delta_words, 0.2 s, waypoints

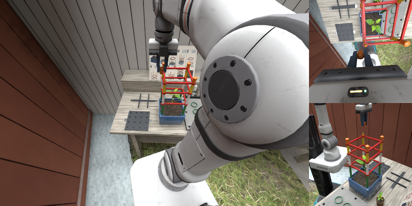R 34 251 439, 0 100 -1, 100 0 -2, 20. Base. Head -18 48. Camera 735, 0 74 67, 100 0 0

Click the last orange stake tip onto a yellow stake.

R right 20 down 6 away 4 tipaway 0 close 20 E501500
